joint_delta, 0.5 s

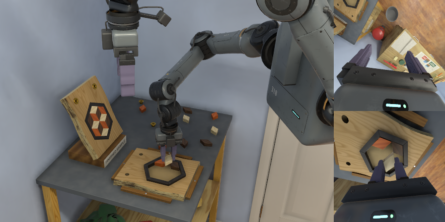R joints 45 65 -75 111 -71 -26 39, 346 -334 936, 0 0 -100, -100 0 0, 30. L joints 146 -5 -139 65 -78 72 141, 530 72 1472, 0 0 -100, 0 100 0, 94. Torso joints 745. Base. Camera 586 842 1839, -17 -85 -50, -98 18 2

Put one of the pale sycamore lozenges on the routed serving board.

R474496491450554498440489 B500500500
